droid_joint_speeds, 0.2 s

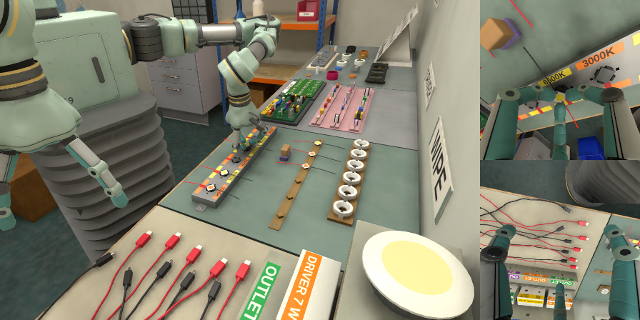R joints 100 34 -79 112 -122 128 125, 433 -132 224, 0 0 -100, 0 100 0, 142, tips 0 -82 147, 71 41 147, -71 41 147. L joints 82 70 -96 138 -138 111 -38, 309 336 37, -5 13 -99, 33 -93 -14, 17, tips 0 18 132, 14 -8 132, -13 -8 132. Torso joints 309. Base. Camera 837 -156 470, -62 55 -56, 69 72 -6

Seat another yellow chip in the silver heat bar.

[0.00, 0.00, 0.00, 0.00, 0.00, 0.00, 0.00, 0.00, 0.000, 0.000, 0.000, 0.000, 0.000, 0.000, 0.000, 0.000, 0.000, -0.12, 0.08, 0.05, 0.03, -0.03, -0.19, 0.15, 0.90, 0.000, 0.000, 0.000, 0.000, 0.000, 0.000, 0.000, 0.000, 0.000, 0.000, 0.000, 0.000, 0.00]
